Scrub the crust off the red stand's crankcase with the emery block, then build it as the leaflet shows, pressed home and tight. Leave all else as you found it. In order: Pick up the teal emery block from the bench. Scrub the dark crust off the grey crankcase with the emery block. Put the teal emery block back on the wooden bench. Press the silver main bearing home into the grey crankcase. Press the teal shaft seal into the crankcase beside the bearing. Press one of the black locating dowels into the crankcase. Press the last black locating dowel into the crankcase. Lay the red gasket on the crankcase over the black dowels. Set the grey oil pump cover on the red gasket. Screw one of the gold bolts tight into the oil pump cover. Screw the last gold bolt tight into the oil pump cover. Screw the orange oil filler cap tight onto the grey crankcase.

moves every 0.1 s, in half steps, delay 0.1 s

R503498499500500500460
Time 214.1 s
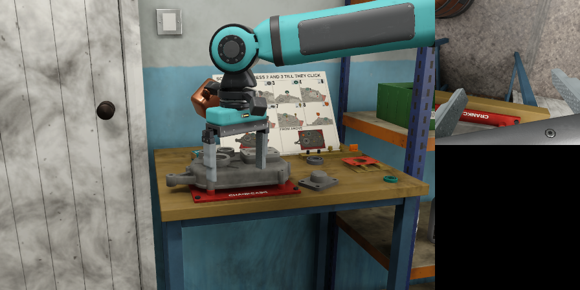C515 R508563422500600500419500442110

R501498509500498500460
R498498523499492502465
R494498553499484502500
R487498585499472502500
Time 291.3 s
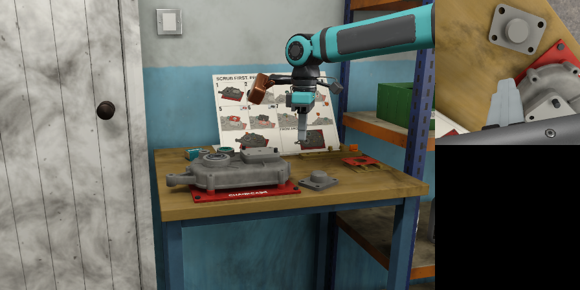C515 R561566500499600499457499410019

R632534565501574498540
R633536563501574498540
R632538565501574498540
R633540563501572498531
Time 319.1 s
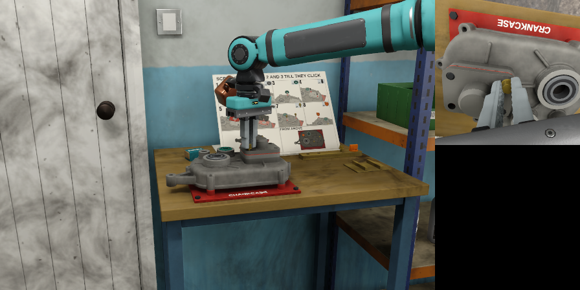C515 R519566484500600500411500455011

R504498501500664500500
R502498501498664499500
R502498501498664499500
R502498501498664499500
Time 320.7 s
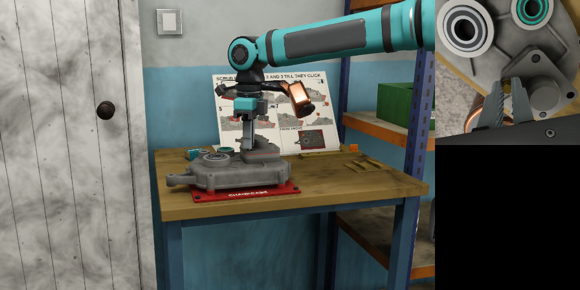C515 R519566484500600500535500594011

hold
hold
hold
R503498499500492500500
R503498499500454500500
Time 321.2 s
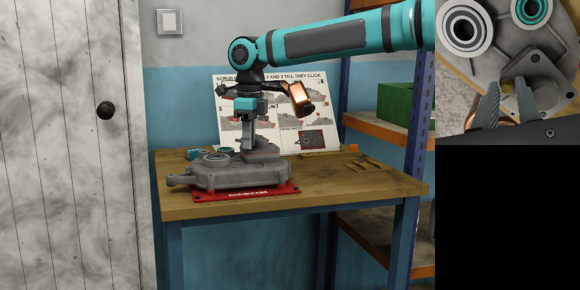C515 R519566484500600500535500594021

R503498499500408500500
R502498501502370501500
R502496501502350501500
R503496499502342501500
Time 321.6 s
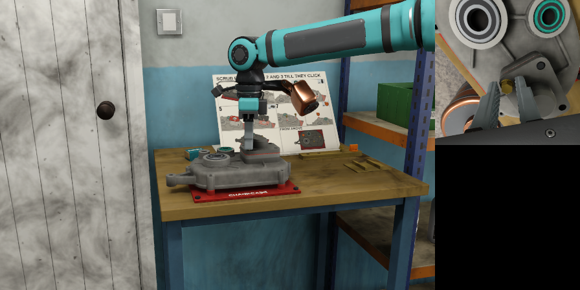C515 R519566484500600500502500600021

R503496499502338501500
R503498499502338501500
R503498499502338501500
R503496499502338501500
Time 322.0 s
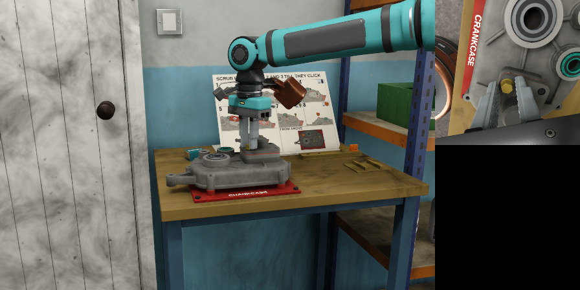C515 R519566484500600500428500569021

R503496499502338501500
R503496499502338501500
R503498499502338501500
R503498499501338503500
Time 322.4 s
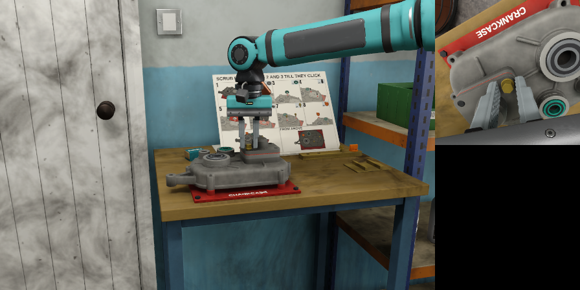C515 R519566484500600500400500493021

R502498501499338502500
R502496501499338502500
R502496501500340500500
R503496499502340501500
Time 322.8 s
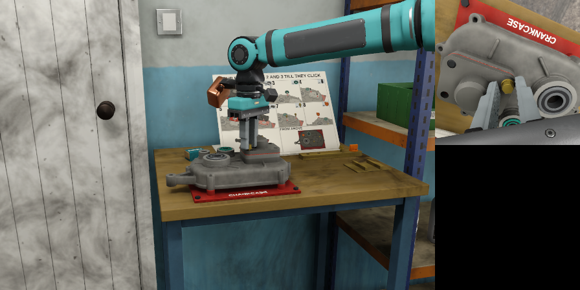C515 R519566484500600500447500415021

R503498499502340501500
R503498499499338502500
R503498499500338500500
R502496501500338500500
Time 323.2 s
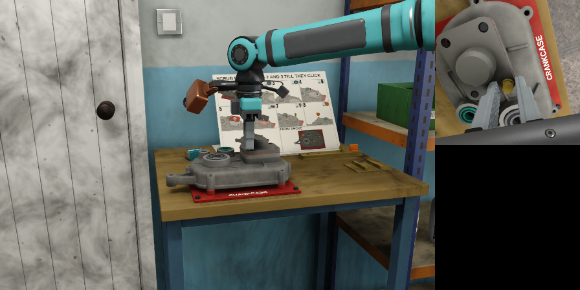C515 R519566484500600501517500401021

R502496501500338500500
R503496499500338500500
R504498499500342500500
R503498499500362500500
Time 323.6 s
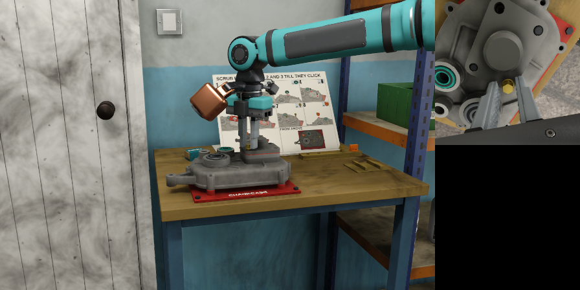C515 R519566484500600500585500447021

R503498499500388500500
R502496501500426500500
hold
hold
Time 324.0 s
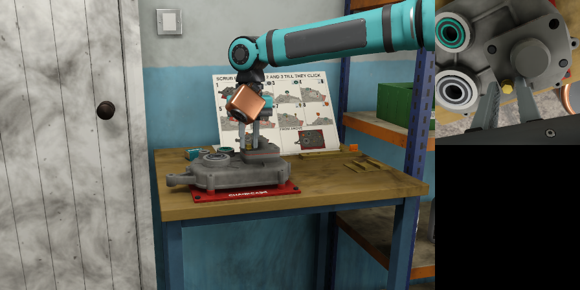C515 R519566484499600500600501509021

R503498499
hold
R503498499500500500478
hold
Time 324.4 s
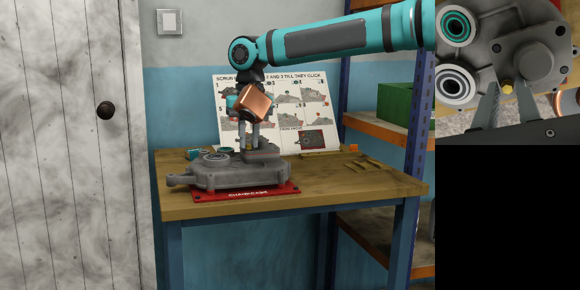C515 R519566484500600500599500516021

hold
hold
R503498499500508500500
R503498499500546500500
R503498499500592500500
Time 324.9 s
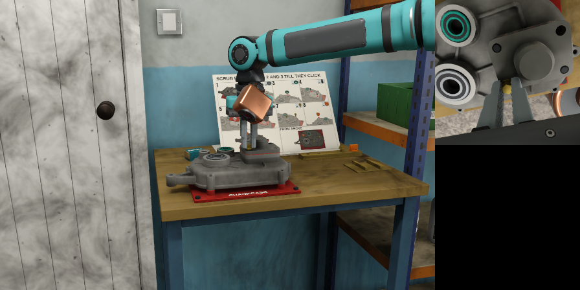C515 R519566484500600500599500515011

R503498499498630499500
R503498499498650499500
R503498499497658501500
R503498499499660502500
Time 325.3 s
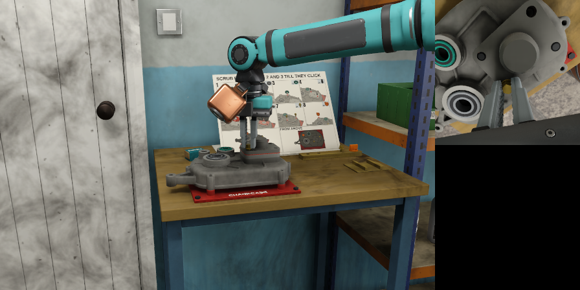C515 R519566484500600500589500454011

R502498501500662500500
R502498501500662500500
R502498501500662500500
R502498501500662500500
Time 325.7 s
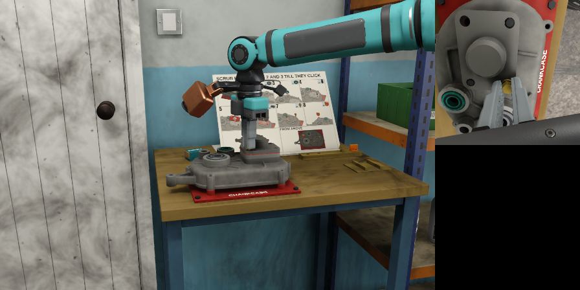C515 R519566484500600500535500406011

R502498501500662500500
R502498501500662500500
R502498501500662500500
R502498501500660500500
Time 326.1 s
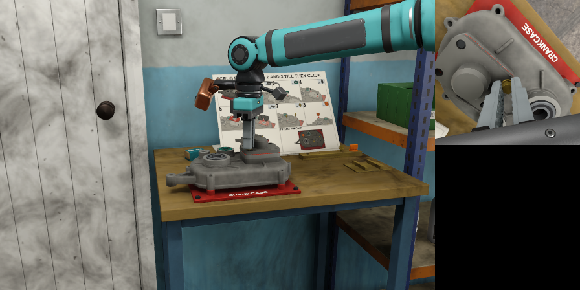C515 R519566484500600499454500411011

R502498501500660500500
R502498501500662500500
R502498501500662500500
R504498501500662500500
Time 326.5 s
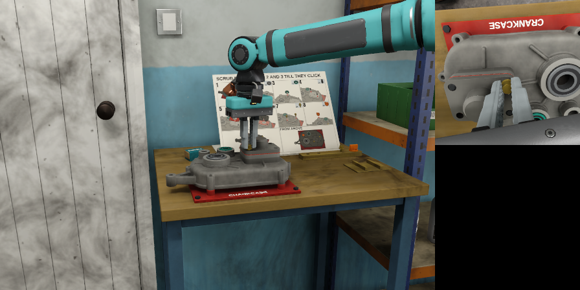C515 R519566484500600500401500485011

R504498501498662499500
R504498501498662499500
R504498501498662499500
R504498501498662499500
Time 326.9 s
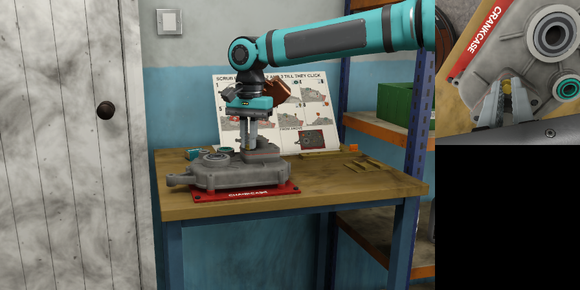C515 R519566484499600500423500563011

R504498501498662499500
R504498501498658499500
R504498501498638499500
R504498501498612499500
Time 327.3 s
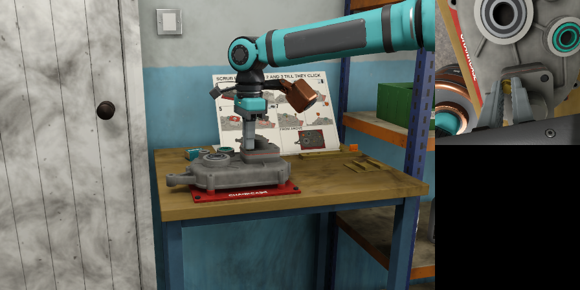C515 R519566484500600500485500599011

R504498501498574499500
hold
hold
R504498499500506500500
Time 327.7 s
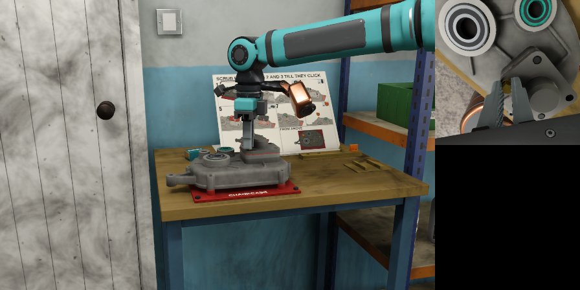C515 R519566484500600500534500594011

hold
hold
hold
R504498501500498500510
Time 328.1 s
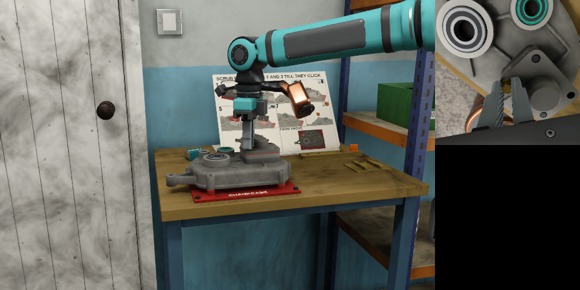C515 R519566484500600500536500593011

hold
hold
hold
R503496499500492500500
R503496499500454500500
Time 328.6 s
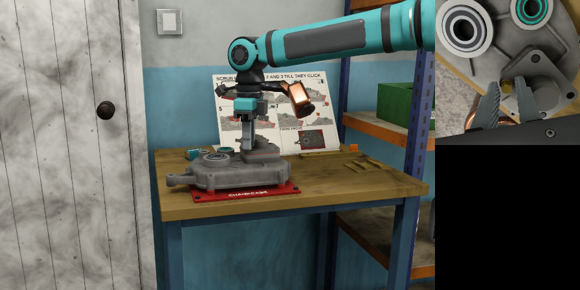C515 R519566484500600500535500594021

R503496499502408501500
R502496501502370501500
R503498499502350501500
R503498499502342501500
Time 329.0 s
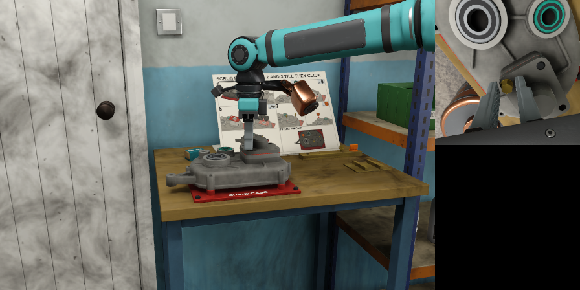C515 R519566484500600500492500600021

R503498499502338501500
R503496499502338501500
R503496499502338501500
R503496499502338501500
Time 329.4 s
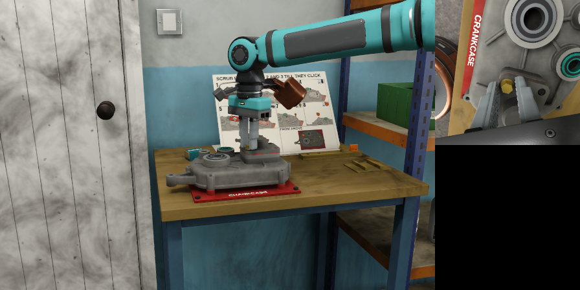C515 R519566484500600500421500562021

R503498499502338501500
R502498501502338501500
R502498501502338501500
R502498501502338501500
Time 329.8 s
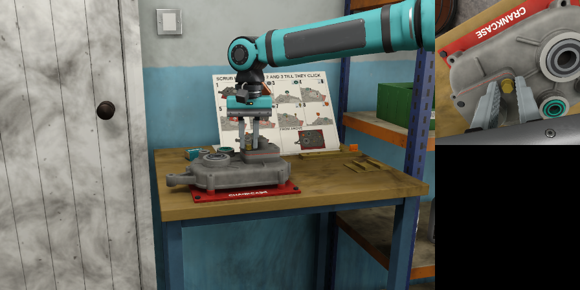C515 R519566484500600500402500483021

R503496499500338500500
R504498499499338502500
R503496499499338502500
R503498499499340502500
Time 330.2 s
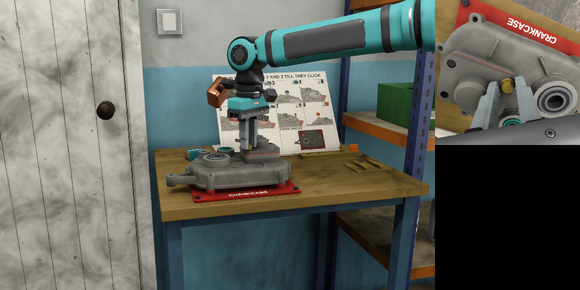C515 R519566484500600500439500421021

R502496501502340501500
R502498501502338501500
R503498499500338500500
R503498499500338500500
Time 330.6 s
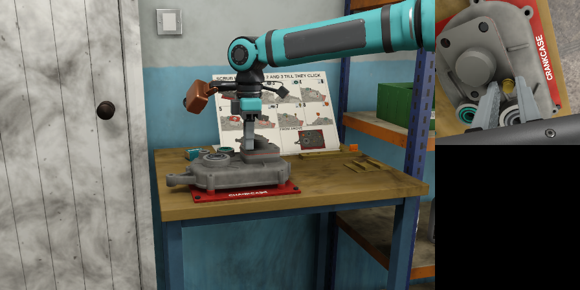C515 R519566484500600501517501401021

R503496499500338500500
R503496499500338500500
R504496499500342500500
R503498499500362500500
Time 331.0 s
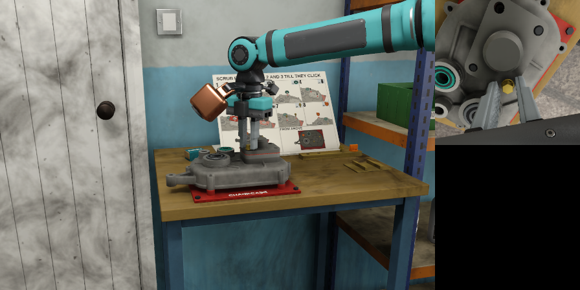C515 R519566484500600501590501456021

R502498501500388500500
R502498501500426500500
hold
hold
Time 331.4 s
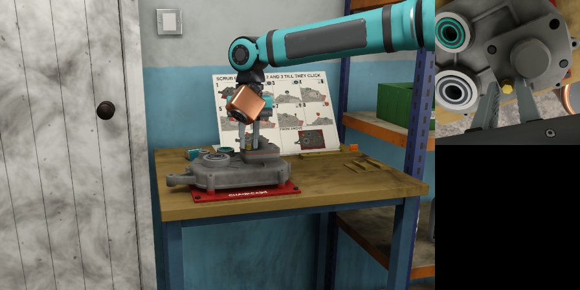C515 R519566484499600500600501509021

hold
hold
R503496499500500500478
hold
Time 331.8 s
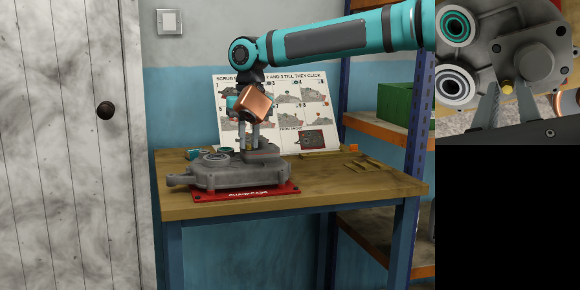C515 R519566484499600500599501516021

hold
hold
R503496499500508500500
R503496499500546500500
R503496499500592500500
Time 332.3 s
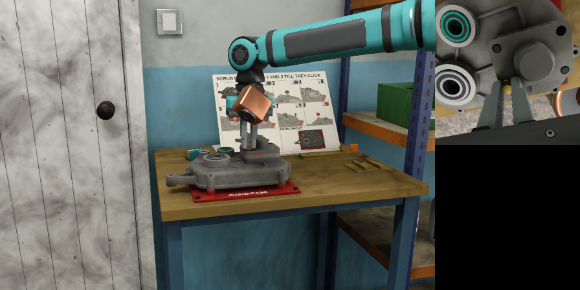C515 R519566484500600500599500515011

R503496499498630499500
R503496499498650499500
R503498499498658499500
R503498499499660502500
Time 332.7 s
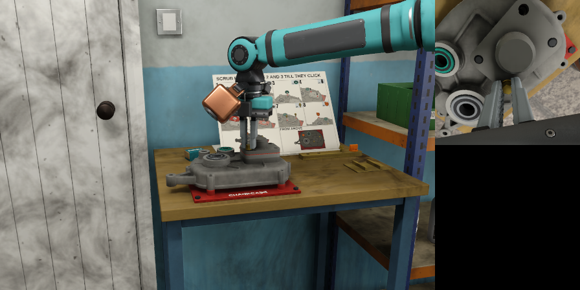C515 R519566484500600500583500445011

R503498499499662502500
R503498499499662502500
R502498501500662500500
R502496501500662500500
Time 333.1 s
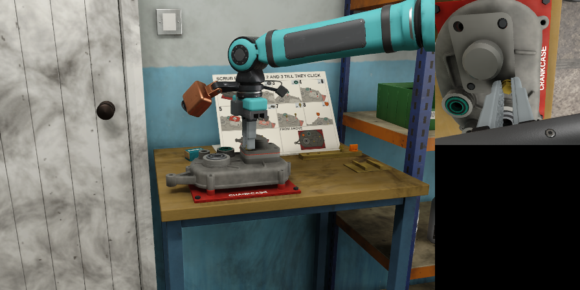C515 R519566484500600500525500403011

R502496501500662500500
R502496501500662500500
R502498501500662500500
R502498501500662500500
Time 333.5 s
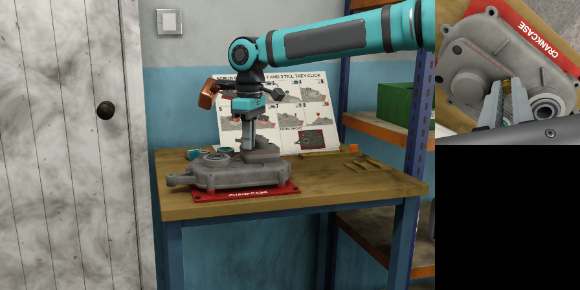C515 R519566484500600500437500423011

R502498501500662500500
R502498501500662500500
R502498501500662500500
R502498501500662500500
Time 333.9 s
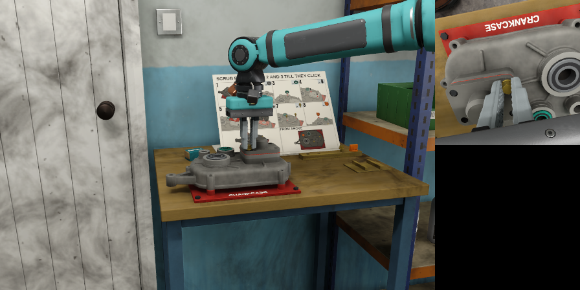C515 R519566483500600500400500496011

R504498501498660499500
R504498501498660499500
R504498501498662499500
R504496501498662499500
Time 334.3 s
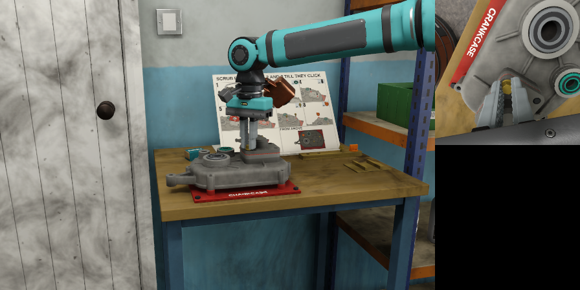C515 R519566484499600500422500563011

R504496501498662499500
R504498501498658499500
R504498501498638499500
R504498501498612499500
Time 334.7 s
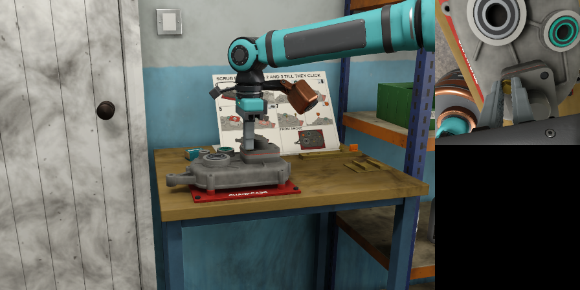C515 R519566484500600500494500600011

R504496499498574499500
hold
hold
R504496499500506500500
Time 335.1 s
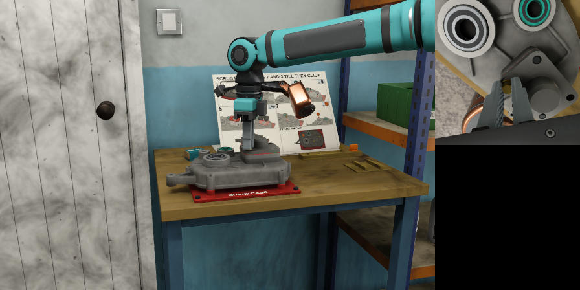C515 R519567484500600500535500594011

hold
hold
hold
R504496499500500500510
hold
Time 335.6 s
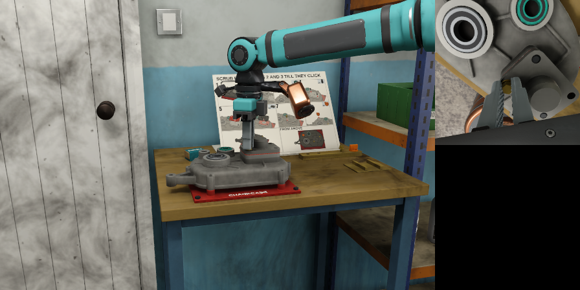C515 R519567484500600500536500593011

hold
hold
R502498501500490500500
R502498501500452500500
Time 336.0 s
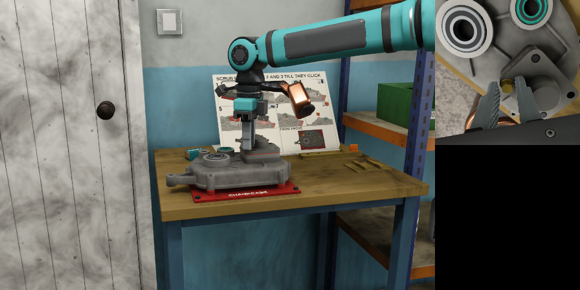C515 R519566484500600500536500593021

R502498501500408500500
R503498499500370500500
R503498499502350501500
R503498499502342501500
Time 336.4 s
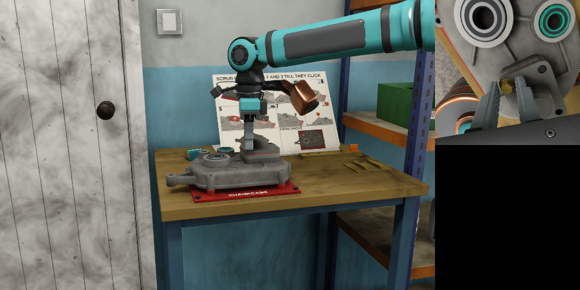C515 R519566484500600500492500600021

R503498499502338501500
R503496499502338501500
R503496499502338501500
R503496499502338501500
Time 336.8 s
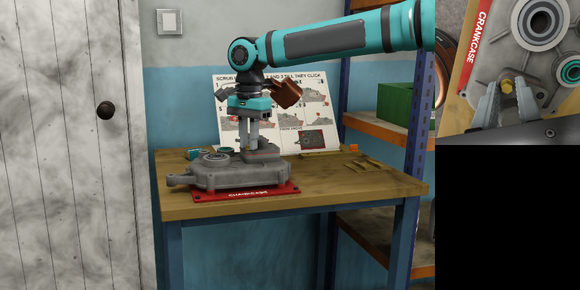C515 R519567484500600500421500562021

R503498499502338501500
R503498499502338501500
R502498501502338501500
R504498501502338501500
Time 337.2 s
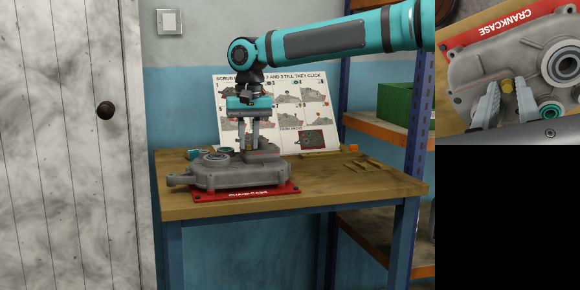C515 R519567484500600500404500472021

R504496501499338502500
R503496499499338502500
R503496499499338502500
R503498499502338501500
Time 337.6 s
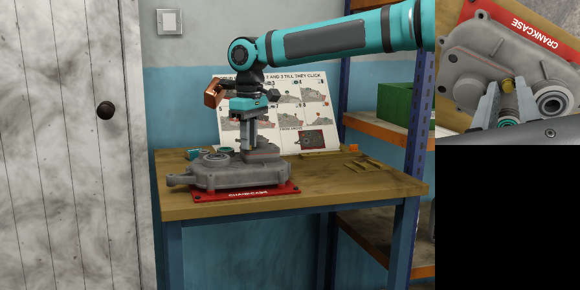C515 R519566484500600500456500410021

R503498499502338501500
R503498499502340501500
R503496499500340500500
R502496501500338500500
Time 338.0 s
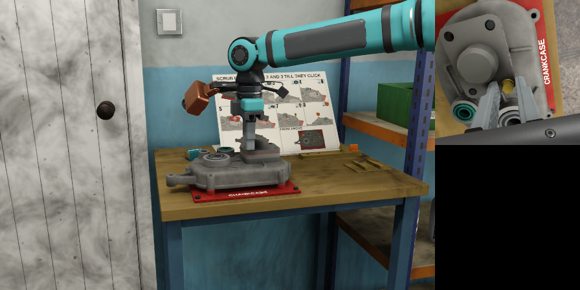C515 R519567484500600501527501404021

R502498501500338500500
R502498501500338500500
R503498499500342500500
R503496499500362500500
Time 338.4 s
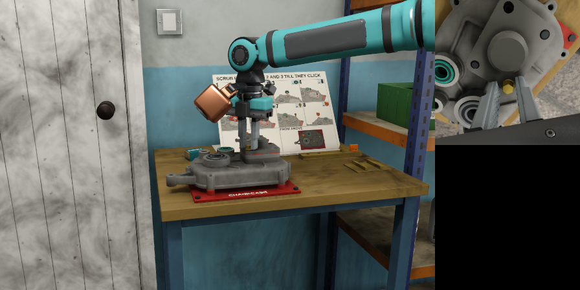C515 R519567484499600501590501456021

R503496499500388500500
R503498499500426500500
hold
hold
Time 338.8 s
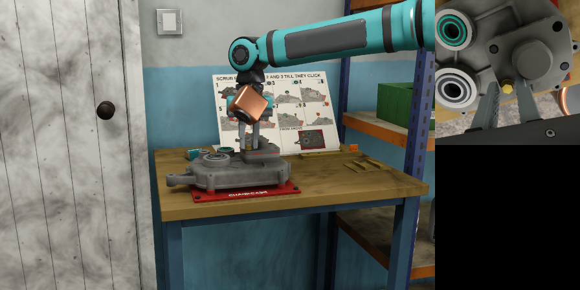C515 R519566484499600500599501512021

hold
hold
R502496501500500500478
hold
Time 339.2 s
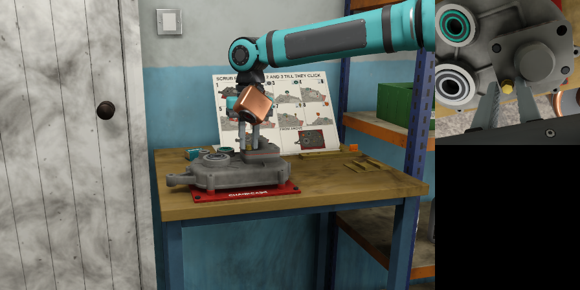C515 R519567484499600500599501516021

hold
hold
R503496499500508500500
R503496499500546500500
R503496499500592500500
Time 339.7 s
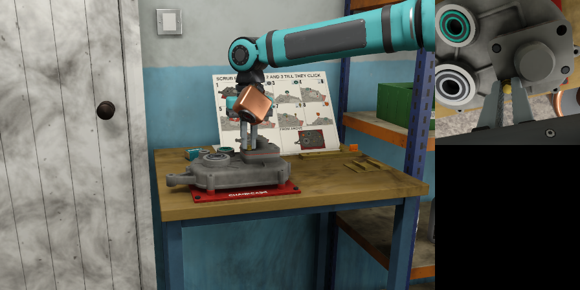C515 R519567484499600500599501515011

R503496499498630499500
R503496499498650499500
R503496499498658499500
R502496501500660500500
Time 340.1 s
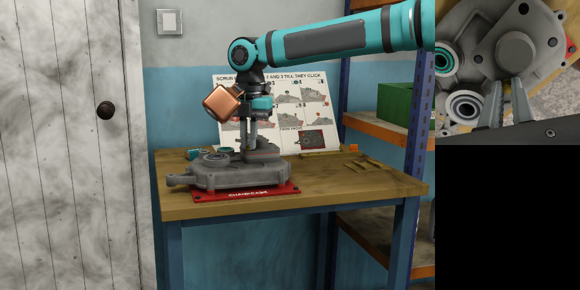C515 R519567484500600500583500445011

R502498501500662500500
R502498501500662500500
R502498501500662500500
R502498501500662500500
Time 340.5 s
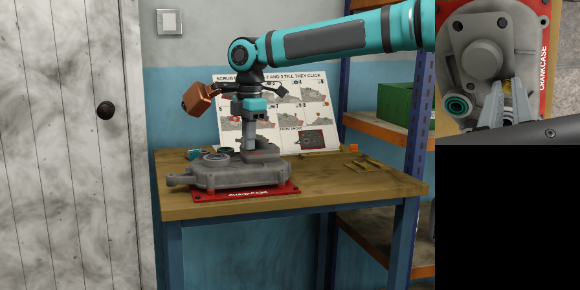C515 R519567484500600500515500401011

R502498501500662500500
R502498501500662500500
R502498501500662500500
R502496501500662500500
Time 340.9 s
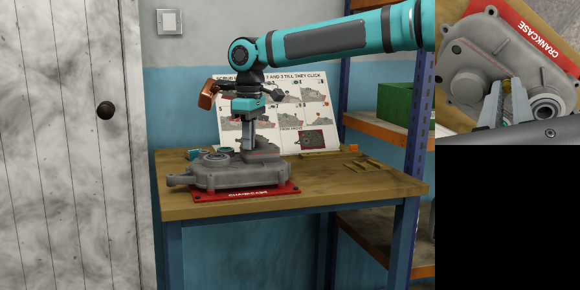C515 R519567484500600500445500417011

R502496501500662500500
R502498501500662500500
R502498501500660500500
R504498501498660499500
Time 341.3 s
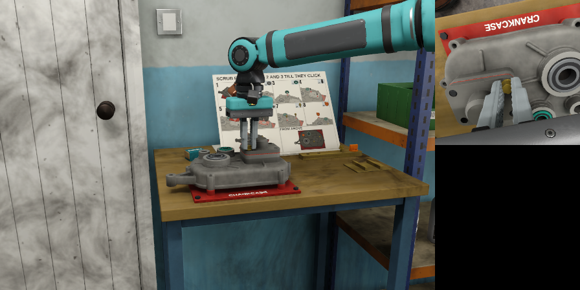C515 R519567484500600500400500496011

R504498501498662499500
R504498501498662499500
R504498501498662499500
R504498501498662499500
